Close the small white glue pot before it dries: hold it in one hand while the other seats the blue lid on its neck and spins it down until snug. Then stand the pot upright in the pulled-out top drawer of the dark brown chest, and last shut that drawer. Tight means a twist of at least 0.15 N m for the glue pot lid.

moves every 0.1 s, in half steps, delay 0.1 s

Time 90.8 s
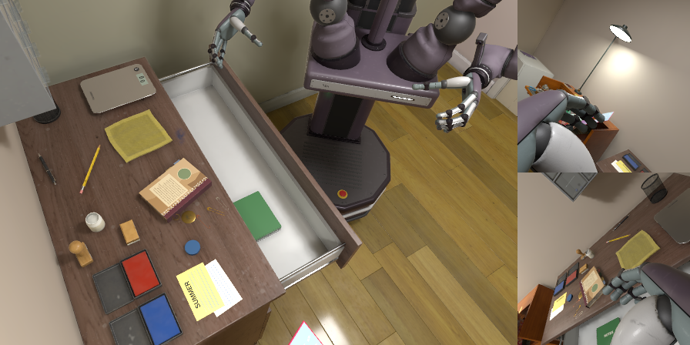C557 R496687479537523410410532471114t515476637i521609641m504609641r487610636l472611618e534587525 L614662413405524481486522597114t515524637i521391641m504391641r487390636l472389618e690588497

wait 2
Li501500500r500512501l500503502
Li502500500m501500500r501549491l498528508
Li502500500m502500500r502570464l501567494
Lr503556438l505573459
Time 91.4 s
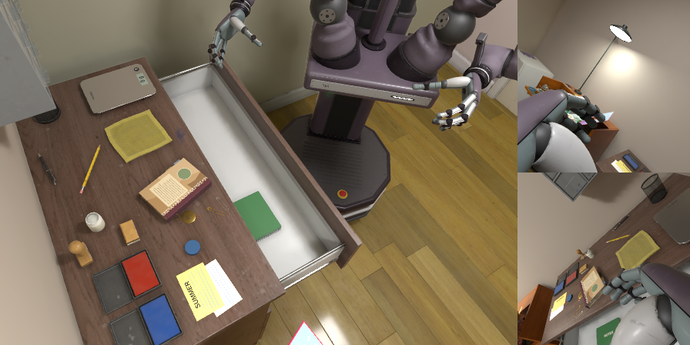C557 R496687479537523410410532471114t515476637i521609641m504609641r487610636l472611618e534587525 L614662413405524481486522597114t515525637i523391641m505391641r489444622l471428625e690588497

Li501500500r502525454l506540441
Ll504509459
Lr501500492l502498483
Lr500499494l501499494
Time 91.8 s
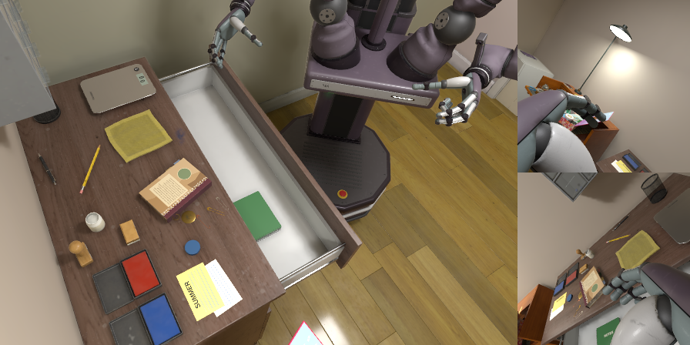C557 R496687479537523410410532471114t515476637i521609641m504609641r487610636l472611618e534587525 L614662413405524481486522597114t515525637i524391641m506391641r491468573l478469565e690588497

hold
Ri501500500r500488501l500497502
Ri502500500m501500500r501451491l498472508 Lr500500499
Ri502500500m502500500r502430464l501433494
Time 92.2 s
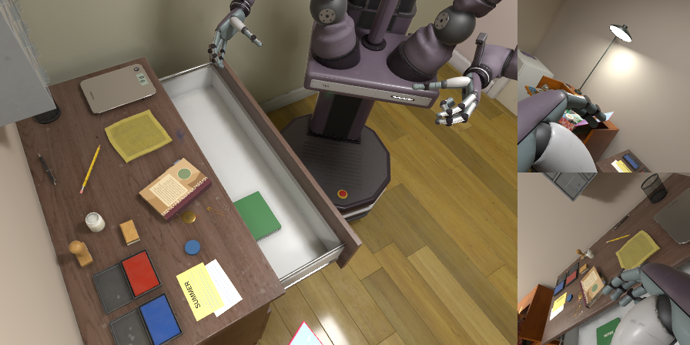C557 R496687479537523410410532471114t515476637i522609641m504609641r488587636l471601623e534587525 L614662413405524481486522597114t515525637i524391641m506391641r491468571l478468563e690588497

Rm502500500r503444438l505427459
Rr502475454l506460441
Rl504491459
Rr501500492l502502483
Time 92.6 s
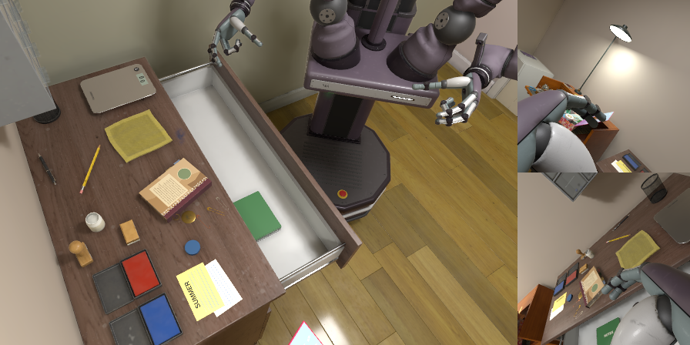C557 R496687479537523410410532471114t515475637i523609641m506609641r491531577l477531569e534587525 L614662413405524481486522597114t515525637i524391641m506391641r491468570l478468563e690588497

Rt500501500i500499500m500499500r500501493l501501494
R493502490500502502500t500511502i500488500m500488500
R480506473502504502500t500514502r500500499
R460514449506508504500t500515502i501489500m500488500
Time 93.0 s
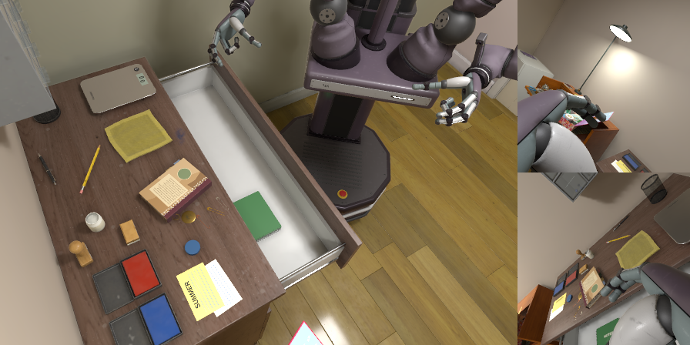C557 R495687478536524410409532472100t515484639i523599641m506599641r491532570l478532563e534588525 L614662413405524481486522597114t515525637i524391641m506391641r491468570l478468563e690588497

R441522426509510507500i501489500m500488500
R428528409511514509500i500488500m500488500
R421530399513516509500i500488500m500488500
R419530395513518509500t500505498i500495500m500495500
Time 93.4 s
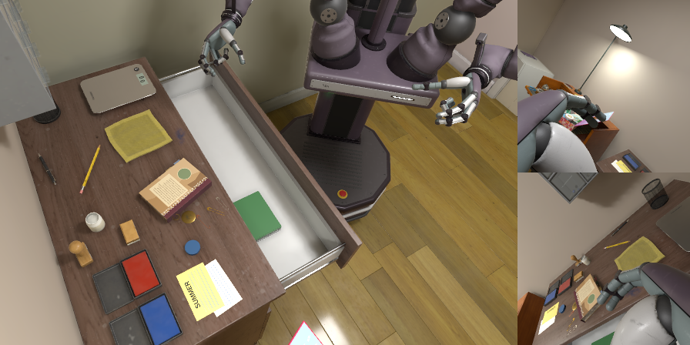C557 R482692462528531409406529481074t515494640i524583641m506583641r491532570l478532563e529589524 L614662413405524481486522597114t515525637i524391641m506391641r491468570l478468563e690588497

R419530395513518509500t500509499i500495500m500495500
R419530395513518509500t500507500i500499500m500499500
R419530395513518509500t500508501i499492499m500492499r500500498l500500498
R419530395513518511500t500503500i500499500m500499500r500501500l500500499
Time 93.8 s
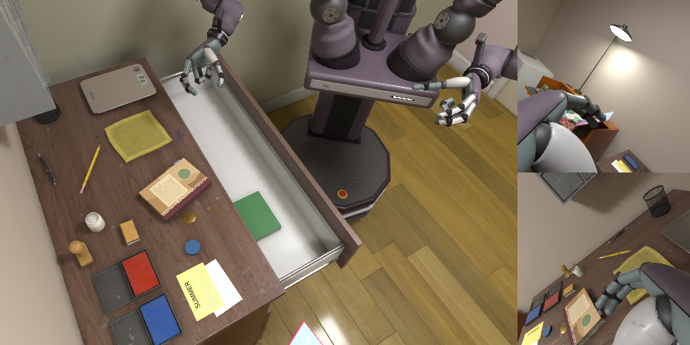C557 R470697447519537409404525490061t515503640i524579641m506579640r491532570l478532562e520594522 L614662413405524481486522597114t515525637i524391641m506391641r491468570l478468563e690588497

R419532395513518511500t500510500i500494500m500495499r500500499l500500499
R419532395513516511500t500499499i500502500m500503500r500500501l500500501
R419532395513516509500 L502498502
R417530395513518509500e435554458
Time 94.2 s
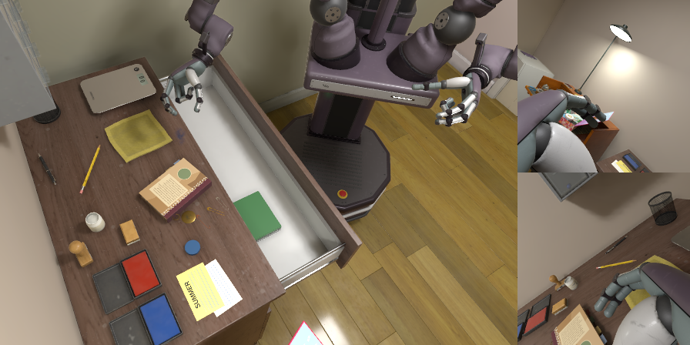C557 R456703430509544411402520500057t515506640i523578640m506579640r491532570l478532562e509601517 L614662413405524481486522597114t515525637i524391641m506391641r491468570l478468563e690588497

R417530397513518509500
R417530397513518511500i500501500
R419532397513518511500
R426530405511516509500e476550405
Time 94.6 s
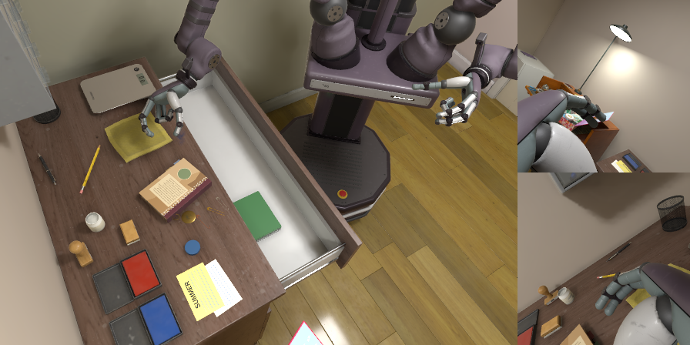C557 R442709413499550414402515510060t515505639i523579640m506580640r491532570l478532563e500610507 L614662413405524481486522597114t515525637i524391641m506391641r491468570l478468563e690588497

R436528418509514507500e500536386
R445522429509512507500e524526372
R447518433509512507500e541524359
R439518424511514509500e554540342
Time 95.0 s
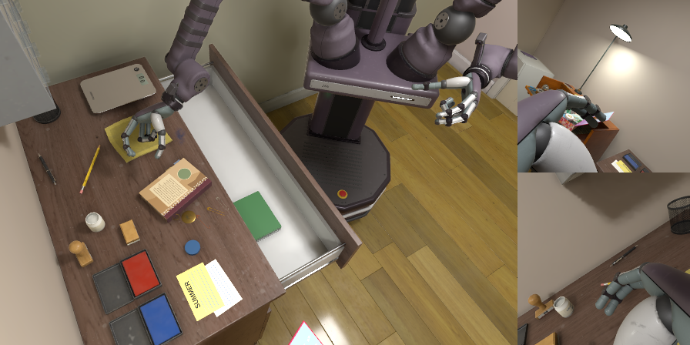C557 R432714400492554416402511517060t515505639i523580640m506580640r491532570l478532563e502616489 L614662413405524481486522597114t515525637i524391641m506391641r491468570l478468563e690588497

R428520413511514511500e559562336
R421522401511516513500e558586340
R423520399511516513500e547600361
R434516410509514511500e533598394
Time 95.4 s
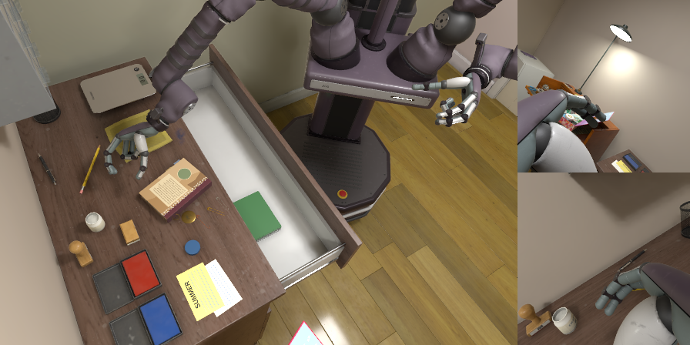C557 R419719385482558421403505525060t515504639i523580640m506580640r491532570l478532563e510627465 L614662413405524481486522597114t515525637i524391641m506391641r491468570l478468563e690588497

R451512429509512509500
R469506458
hold
R494498496
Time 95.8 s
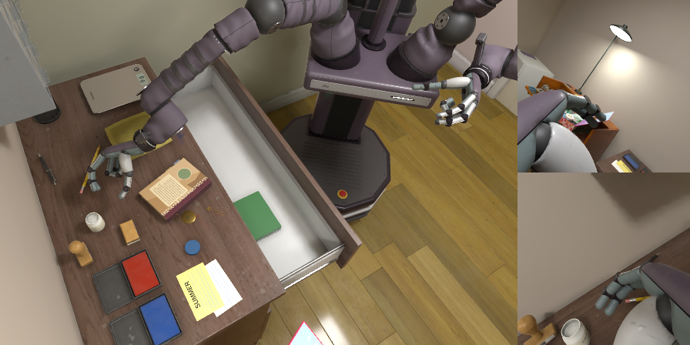C557 R413721376476560424405500530060t515504639i523580640m506580640r491532570l478532563e512638456 L614662413405524481486522597114t515525637i524391641m506391641r491468570l478468563e690588497

hold
R500498502
hold
hold
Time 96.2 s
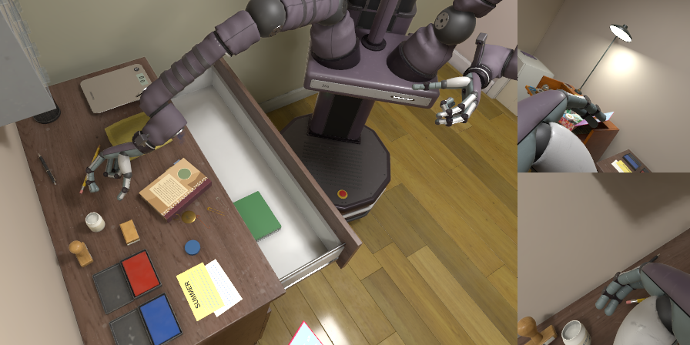C557 R413721376476560424405500530060t515504639i523580640m506580640r491532570l478532563e512638455 L614662413405524481486522597114t515525637i524391641m506391641r491468570l478468563e690588497

hold
R502494504
hold
R502494504
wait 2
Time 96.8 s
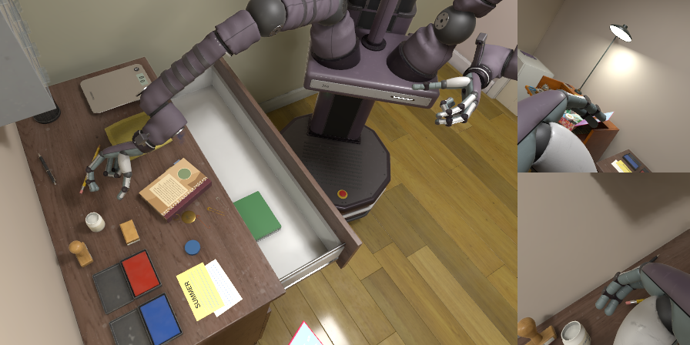C557 R413720376476560424405500530060t515504639i523580640m506580640r491532570l478532563e512638455 L614662413405524481486522597114t515525637i524391641m506391641r491468570l478468563e690588497

R493506492
R483518481
R470536466
R461548454t500504500i500495500m500495500
R463550452
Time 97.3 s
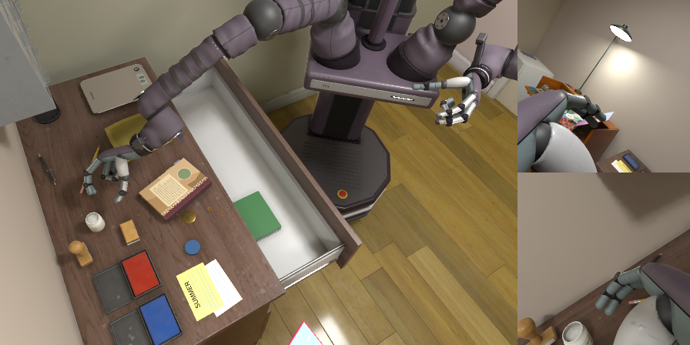C557 R409724372476561424405500530060t515505639i523579640m506580640r491532570l478532563e508646455 L614662413405524481486522597114t515525637i524391641m506391641r491468570l478468563e690588497

R471544454i500495500m500495500e457604515
R479536459t500502500i500495500m500496500
R484526465t500502500m500496500
R489516479t499503500i500496500m500496500
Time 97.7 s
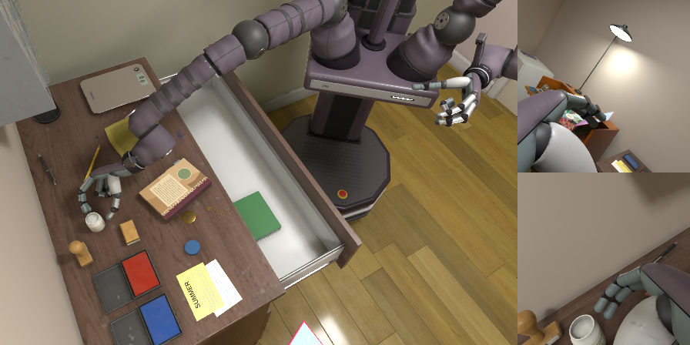C557 R404733364476561424405500530047t516510639i523571640m506572640r491532570l478532563e501663457 L614662413405524481486522597114t515525637i524391641m506391641r491468570l478468563e690588497

Rt499503500i500496500m500496500
Rt500503500i500496500m500496500
R502496500t500503500i500496500m500496500
Rt500504500i500496500m500496500
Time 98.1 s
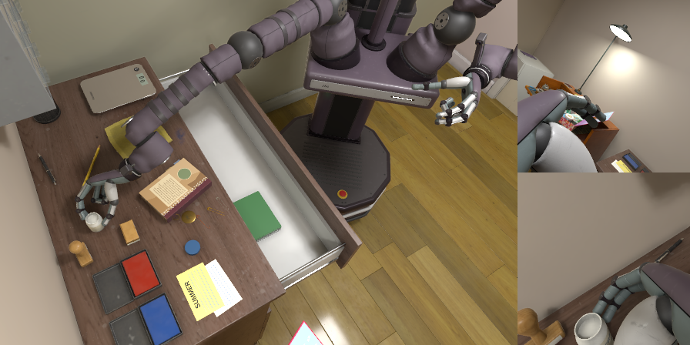C557 R404734362476561424405500530040t515513639i523567640m506567640r491532570l478532563e500667458 L614662413405524481486522597114t515525637i524391641m506391641r491468570l478468563e690588497

Rt500505500i500496500m500496500
Rt500499500i500501500m500496500
Rt500501500i500499500m501500500
Rt501509499i500496499m500498499r500500498l500500499
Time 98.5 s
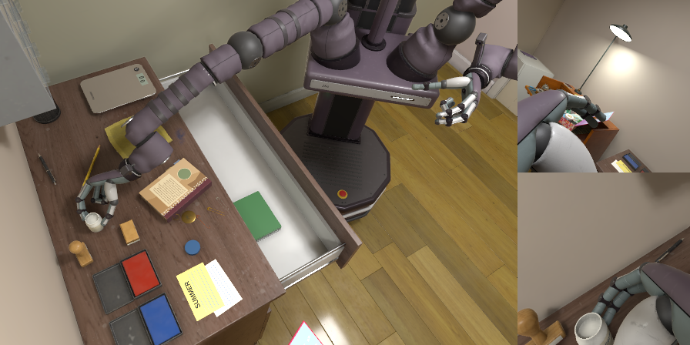C557 R403734362476561424405500530036t515513640i524565641m506564640r491532570l478532563e500667458 L614662413405524481486522597114t515525637i524391641m506391641r491468570l478468563e690588497

Rt501517498i499493498m500495498r500500496l500500497
Rt501514498
Rt501513498i499492498m500493498r500500496l500501497
R504496500i499491498r500501496l500501497
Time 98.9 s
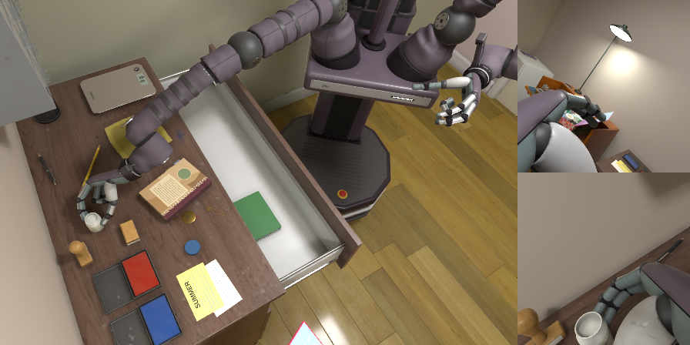C557 R404734362476561424405500530033t515516640i524565641m506563640r491532565l478533559e500667458 L614662413405524481486522597114t515525637i524391641m506391641r491468570l478468563e690588497

Rt501513498l500501497
Rr500501497l500501497
Rr500501497l500501497
hold
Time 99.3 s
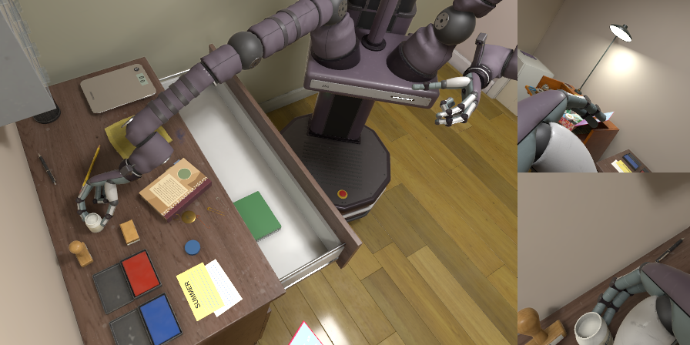C557 R404734362476561424405500530033t515516640i524564641m507563640r491534561l478534555e500667458 L614662413405524481486522597114t515525637i524391641m506391641r491468570l478468563e690588497

Rr500501497l500501497
hold
R506486502500504500500 L496504500500502500500t500490502i500512500m500512500
R512470503500510500500r500502499l499501499 L486512495502508502500t500489502
R522444505500518500500e532442474 L469524488504514502500t500485502i500511500m500512500
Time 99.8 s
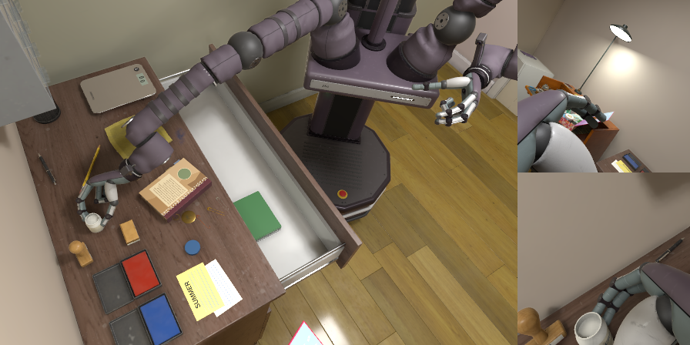C557 R404733362475561424405500531033t515516640i524564641m507563640r491535558l478535552e502665457 L613662413405524481487522597107t515520638i524399641m506398641r491468570l478468563e690588496

R531420508500526500500e548420469 L453536481506522504500i500511500m500512500
R545408511500532500500t502515497e562406468 L438544478506526504500i500512500m500512500
R559410518500534500500t502517497i499491497m499492497e578400463 L430550479508528503500i500511500m500512500
R580428525500530500500t502518497i499490497 L428552477508528503500t500495498i500505500m500505500
